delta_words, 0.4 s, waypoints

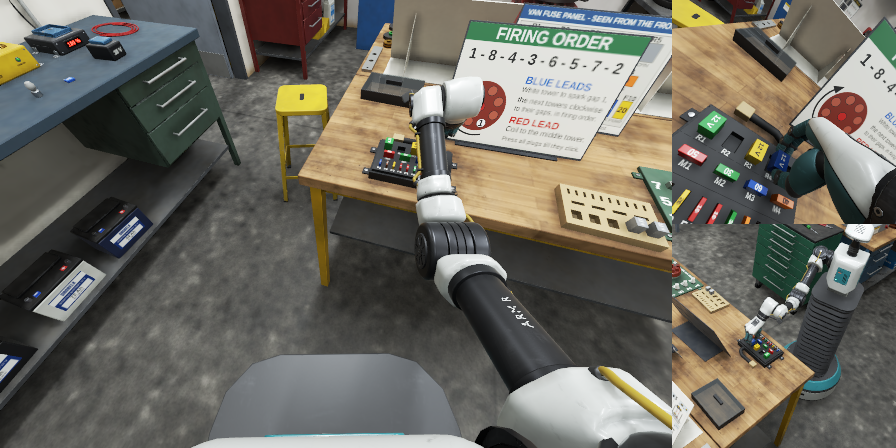R 267 465 609, 1 100 2, 32 -2 95, 22, tips 15 28 124, 24 65 125, 7 65 125, -10 43 56, -22 42 51. Base. Camera 531, 0 81 59, 100 0 0

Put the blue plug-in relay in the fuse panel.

R left 1 down 10 near 2 tipaway 0 close 15t503528490i499488496m499486495r500499501l500500500 B500500500
